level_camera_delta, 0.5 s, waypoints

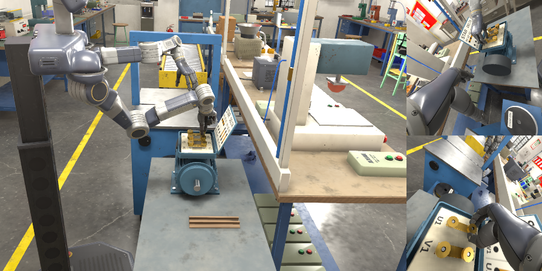R 30 637 1422, 0 100 0, 14 0 99, 19, tips 15 30 124, 23 64 125, 6 63 124, -10 40 64, -21 39 58. L -74 539 1748, 0 100 0, -67 0 74, 96, tips 15 12 123, 21 -106 124, 4 -106 125, -13 -107 122, -28 -104 102. Base. Camera 1631, 2 42 91, 100 -5 0

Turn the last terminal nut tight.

R498501501500588501485t503520493i499491497m500492497r500500496l501501497 L500500500 B500500500
